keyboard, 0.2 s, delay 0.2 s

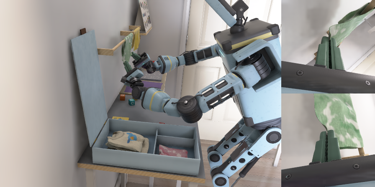R -37 370 1552, -58 -56 -59, 74 -67 -9, 2. L -68 377 1350, -41 -54 74, 73 -68 -10, 2. Base. Camera 648, 1 38 92, 100 -4 0

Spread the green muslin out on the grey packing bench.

R> d11 r6 s1 k1 e1 l2 x2 L> d9 r5 s3 k2 e1 l2 x2
